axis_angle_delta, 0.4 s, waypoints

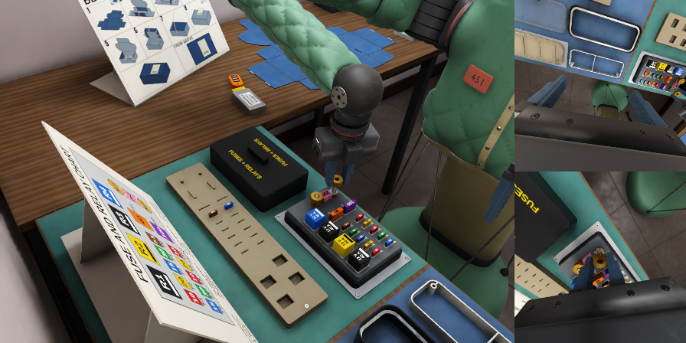R 562 -68 85, 0 0 -100, -90 43 0, 23. L 615 283 279, 0 0 -100, 0 -100 0, 110. Camera 1098 324 686, -47 -57 -68, -79 61 3

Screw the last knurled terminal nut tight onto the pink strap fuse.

right position: 0.1 0.0 -0.1; rotation: 0.78 -0.20 0.59 0.4; gripper: 1.5
left position: 0.0 0.0 0.0
